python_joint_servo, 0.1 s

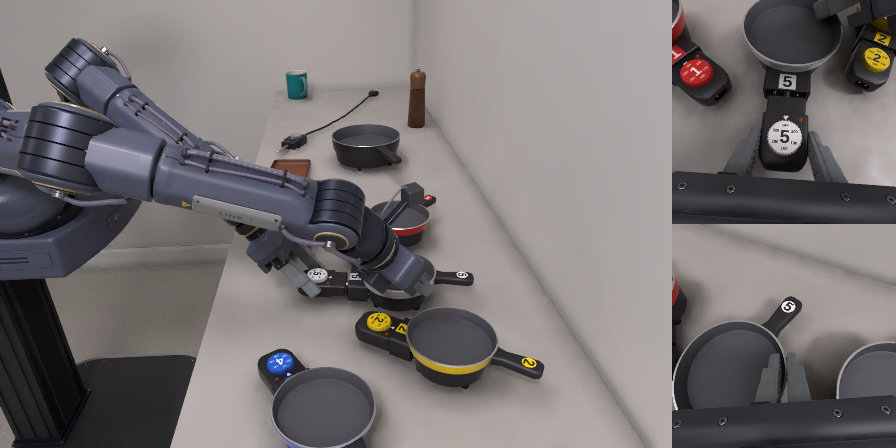R joints 38 67 41 50 -27 40 -52, 728 -353 877, 57 35 -75, 52 -85 0, 6. L joints -66 96 -46 49 11 32 48, 565 -283 851, 63 -10 -77, -16 -99 -1, 49. Torso joints 534. Camera 598 -996 1335, 1 88 -47, 100 -3 -4
right.servo_j([0.666, 1.177, 0.710, 0.867, -0.465, 0.700, -0.905])
right.gripper.move(0.006)
left.servo_j([-1.159, 1.673, -0.811, 0.848, 0.185, 0.562, 0.832])
left.gripper.move(0.049)
torso.move(0.534)

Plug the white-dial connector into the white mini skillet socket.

right.servo_j([0.666, 1.183, 0.686, 0.893, -0.480, 0.684, -0.891])
right.gripper.move(0.000)
left.servo_j([-1.109, 1.696, -0.815, 0.755, 0.179, 0.587, 0.822])
left.gripper.move(0.039)
torso.move(0.533)
